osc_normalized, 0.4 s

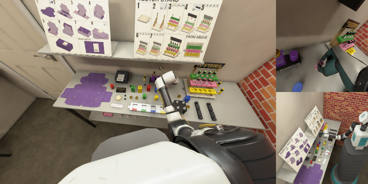R 501 -400 103, 23 3 -97, 33 -94 5, 6, tips 15 31 124, 15 60 125, 6 44 68, -10 40 60, -21 40 55. Base. Head -14 55. Camera 62 -21 711, 55 -14 -82, -24 -97 0

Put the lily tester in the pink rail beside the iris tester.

[-0.269, -0.482, 0.105, -0.202, 0.073, -0.052, 1.00, 0.000, 0.000, 0.000, 0.000, 0.000, 0.000, 0.001, 0.001, -0.018, 0.000, 0.003, -0.008, -0.004, 0.000, -0.014, 0.000, 0.000, 0.000, 0.000, 0.000]
